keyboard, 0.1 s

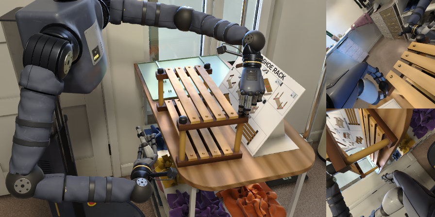R -64 677 883, -20 -56 80, 32 74 60, 96, tips 15 -12 123, 21 106 124, 4 106 125, -13 107 122, -28 104 102. L 261 598 915, 0 100 1, 14 -1 99, 19, tips 16 -28 124, 24 -62 126, 6 -63 125, -10 -43 56, -22 -42 51. Base. Camera 806, 0 55 84, 100 1 0

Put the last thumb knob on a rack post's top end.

L> e6 x15 thumb -1 5 1 index 0 -3 1 middle 0 -2 1
